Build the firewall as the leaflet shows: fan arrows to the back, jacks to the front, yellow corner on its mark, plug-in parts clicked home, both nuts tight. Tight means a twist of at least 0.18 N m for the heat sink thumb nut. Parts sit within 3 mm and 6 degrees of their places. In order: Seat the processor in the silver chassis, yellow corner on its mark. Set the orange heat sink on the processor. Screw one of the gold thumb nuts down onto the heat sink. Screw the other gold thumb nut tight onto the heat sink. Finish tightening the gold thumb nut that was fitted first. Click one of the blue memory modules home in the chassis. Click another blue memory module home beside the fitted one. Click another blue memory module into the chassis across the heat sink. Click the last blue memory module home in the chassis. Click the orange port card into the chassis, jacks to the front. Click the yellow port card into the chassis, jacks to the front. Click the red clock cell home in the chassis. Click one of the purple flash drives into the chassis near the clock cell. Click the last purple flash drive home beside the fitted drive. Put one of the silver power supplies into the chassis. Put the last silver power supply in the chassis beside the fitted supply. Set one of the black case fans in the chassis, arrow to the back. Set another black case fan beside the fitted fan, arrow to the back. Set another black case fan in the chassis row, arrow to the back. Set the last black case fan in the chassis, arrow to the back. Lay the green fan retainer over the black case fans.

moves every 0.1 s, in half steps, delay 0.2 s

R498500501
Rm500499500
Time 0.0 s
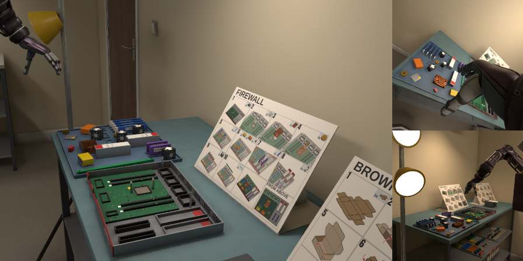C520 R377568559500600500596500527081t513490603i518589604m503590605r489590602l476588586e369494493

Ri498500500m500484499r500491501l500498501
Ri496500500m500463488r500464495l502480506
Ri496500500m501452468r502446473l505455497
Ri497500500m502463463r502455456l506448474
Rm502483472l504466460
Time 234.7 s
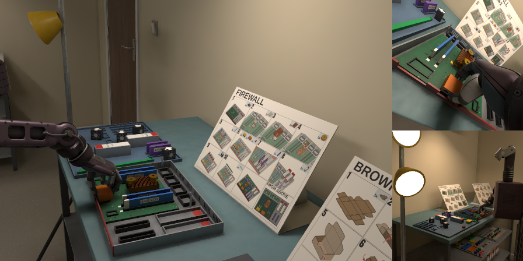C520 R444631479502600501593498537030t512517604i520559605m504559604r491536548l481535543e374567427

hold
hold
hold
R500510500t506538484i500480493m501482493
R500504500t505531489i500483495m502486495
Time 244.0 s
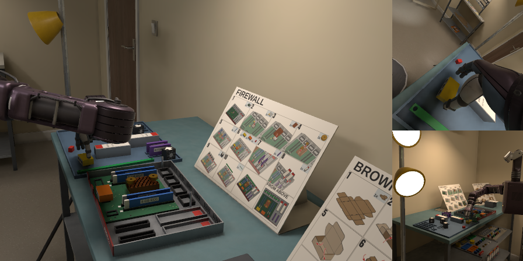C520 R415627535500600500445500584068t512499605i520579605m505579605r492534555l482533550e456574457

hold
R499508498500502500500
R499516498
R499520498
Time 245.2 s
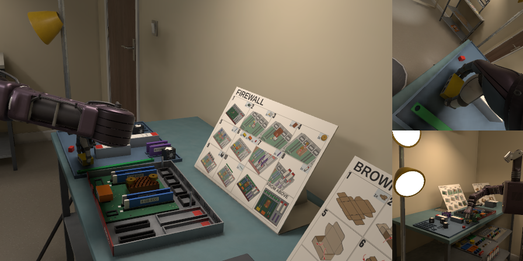C520 R415632535500600500446500584054t512505605i520571605m505571606r492534555l482533550e456576457

Rt501511500i499497500m500496499r500500498l500500499
Rt501518499i499495500m500495499l501500498
Ri499494500m500494499r500500498
R498496501t501517499i500492500m500492499r500500498l501501498
R498474501r500500498l501500498
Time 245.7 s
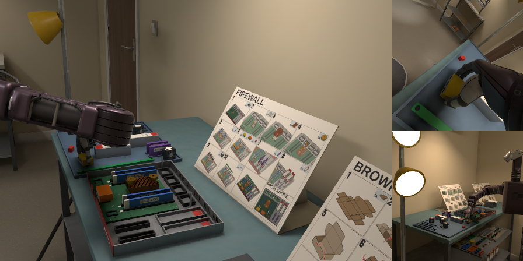C520 R415632535500600500446500584052t513506605i520571605m505570605r492534554l482533549e456576457

R498450501r500500498
R499438498500502500500i499492499r500500498l500500498
R502436493
R513446475500504500500r500500498l500500498
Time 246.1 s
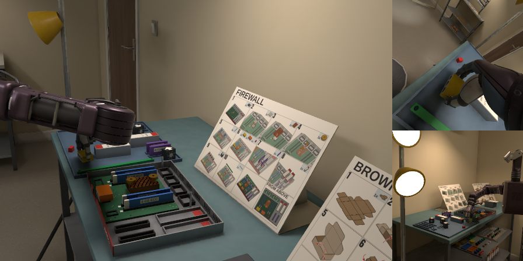C520 R415627535500600500446500584051t513507605i520570606m505571605r492534552l483533547e456574457

R524458455500506500500
R536472433500510500500t500516499r500500498l500501498
R545484415498510501500
R551494407498510501500
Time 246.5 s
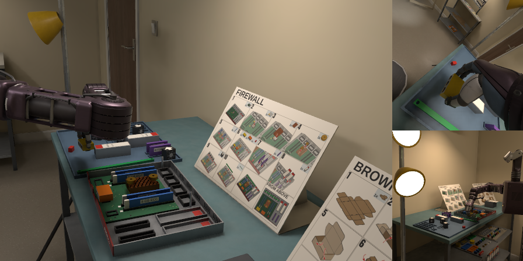C520 R418616530500600500449500586051t513507605i520570605m505570605r492534550l482533545e455569449

R549500408500510500500r500501499l500501499
R548510412500510500500
R544520420500510500500
R534532440498510501500
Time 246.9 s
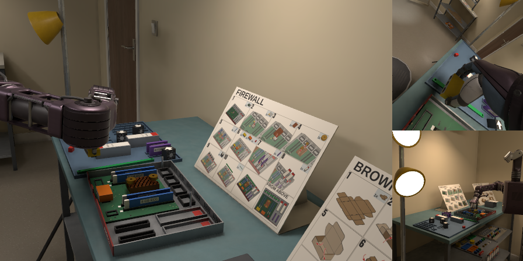C520 R428614512500600500455500589051t512506605i520570605m505570605r492534548l482534543e447565427

R520542463i500492500r499501499
R509546483498504499500
R503544495
R499530502
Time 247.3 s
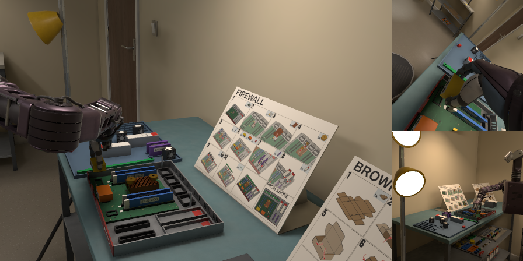C520 R435620499499600500461499592051t512506605i520570605m505570605r492535547l482535543e438562415

R499516502
hold
hold
hold
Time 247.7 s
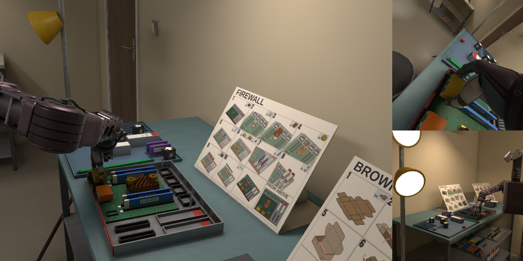C520 R436627498500600500462500592051t512506605i520570606m505570605r491536547l482535543e438563416

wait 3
R497502503
R494506502502500501500
R494508502
R498510501
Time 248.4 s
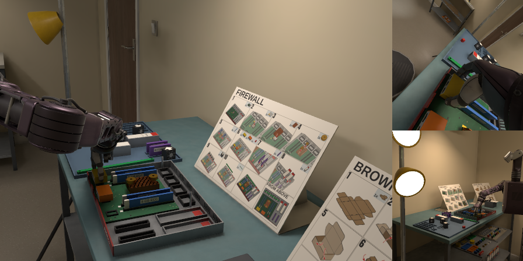C520 R436628498500600500462500592051t512506605i520570606m505570605r491536547l482535543e439563416

R498512501
R498510501
hold
hold
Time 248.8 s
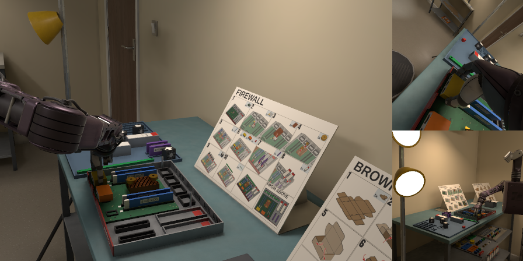C520 R435630498499600501462499592051t512506605i520570606m505570605r491536547l482535543e439563416

hold
R499506502t502521497i499490499m500490498
R499514502t503536491i499482497m500483496r500500501l500500501
R499518502t505547484i498476495m499477493
R498522501t505547483
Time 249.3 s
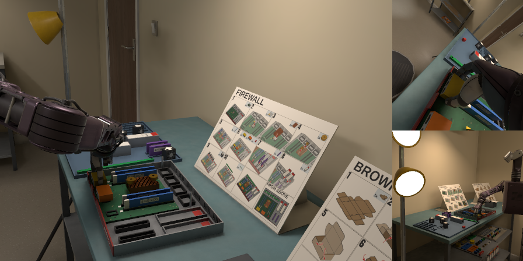C520 R435630498499600501462499592051t512507605i520570606m505570605r491536547l482535543e439563416

Rt505548482i498476494m499476493r500501499
Ri498475495l500500499
R499518502
hold
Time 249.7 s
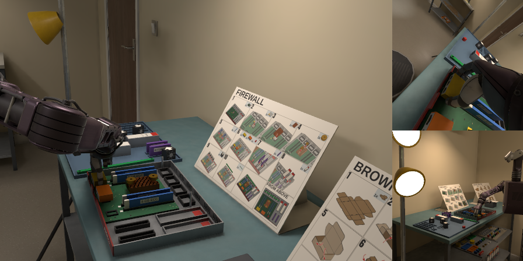C520 R435631498500600501462499592049t512507604i520569605m505569605r491536547l481535544e439563416

hold
R499512502t504542488i498480496m500480495
R499504502t503535492i499483497m500484496
R501498502t503530494i499486498m500486497
R499492502t503527496i499487499m500487498
R498492501t502524497i499488499m500488498
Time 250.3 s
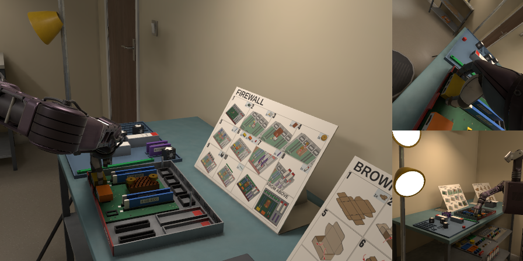C520 R435631498500600501462499592050t512507604i520569605m505569605r491536547l481535543e439563416

Rt501523497i499489499m500489498
Rt501521498i499489499
Rt501520498i499490499m500490498
hold
